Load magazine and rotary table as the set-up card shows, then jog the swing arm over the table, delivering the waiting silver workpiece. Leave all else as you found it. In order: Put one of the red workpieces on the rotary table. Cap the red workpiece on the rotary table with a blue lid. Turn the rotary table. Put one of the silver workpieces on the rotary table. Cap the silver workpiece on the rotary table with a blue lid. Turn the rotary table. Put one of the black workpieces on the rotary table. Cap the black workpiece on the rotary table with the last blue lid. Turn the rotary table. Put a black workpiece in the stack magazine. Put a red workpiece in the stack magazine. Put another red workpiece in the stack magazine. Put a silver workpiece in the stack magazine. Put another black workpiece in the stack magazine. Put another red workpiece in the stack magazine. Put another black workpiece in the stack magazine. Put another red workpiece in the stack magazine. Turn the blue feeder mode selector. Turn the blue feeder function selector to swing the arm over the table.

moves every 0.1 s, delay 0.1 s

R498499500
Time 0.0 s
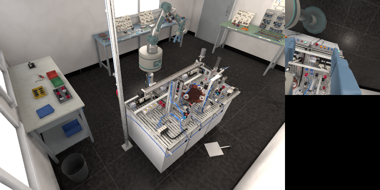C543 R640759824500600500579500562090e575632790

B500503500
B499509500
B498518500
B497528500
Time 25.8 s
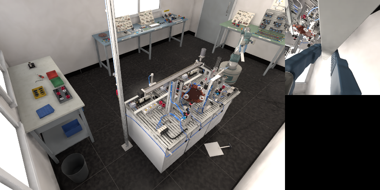C543 R835749715466559426591500458030e901729843

B533566487
B533566488
B533565488
B532563488
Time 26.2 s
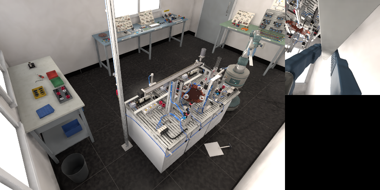C543 R852749691464559428589500455030e922729817

B531562488
B530560488
B529558489
B527555490
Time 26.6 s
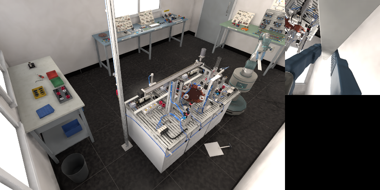C543 R865749669461559429588500452030e940729792

B526553490
B525550490
B523546491
B521543492
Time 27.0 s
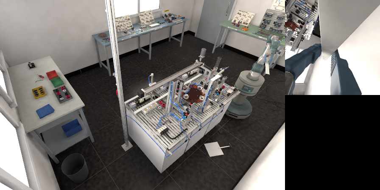C543 R877749650459559430586500449030e955729772

B519540493
B518536493
B516531494
B513527495
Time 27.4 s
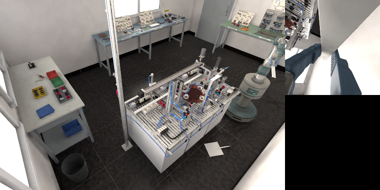C543 R885749635457559431585500447030e965729756

B511523496
B509519496
B507514497
B505510498
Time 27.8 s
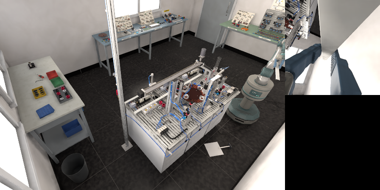C543 R889749627456559432584500446030e970729748

B503505499
hold
hold
hold
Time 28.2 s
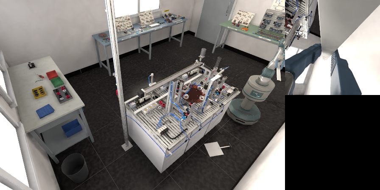C543 R890749626456559432584500446030e971729747

hold
hold
R500500499
R497503496
R493507492
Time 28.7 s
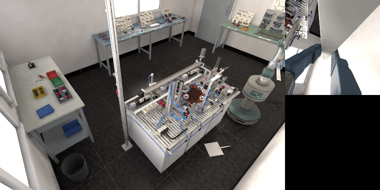C543 R889749625456559432584500446030e970729746

R490511487
R486516483500501500500
R483521480
R481525476499501500500
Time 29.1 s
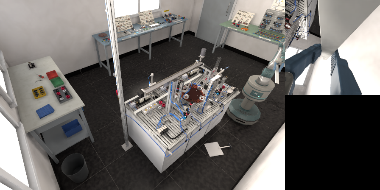C543 R883757618456559433584500445030e966726739

R479530474499501500500
R477536473
R476541472500502500500
R475546472
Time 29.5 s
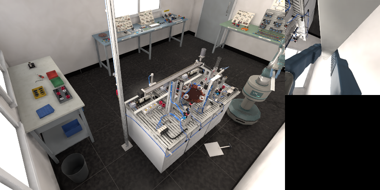C543 R873772605455559433583499444030e957722726

R476552473499502500500
R476557476
R477560478499502500500
R479564481
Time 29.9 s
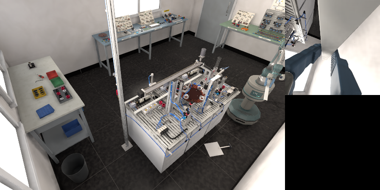C543 R862797594454559434581498441030e944722708

R481566484500502501500
R484568489
R487570494500502500500
R490570497
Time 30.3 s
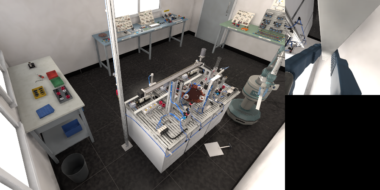C543 R855828588452559436580499439030e929727689

R496568498
R504565497501499500500
R510562498501498501500
R512559500501498500500
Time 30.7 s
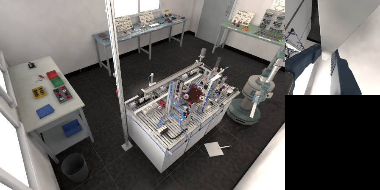C543 R856857587452560436580500440030e917738671

R513555503501498500500
R514550505501498500500
R515545506500498500500
R515540507500498499500
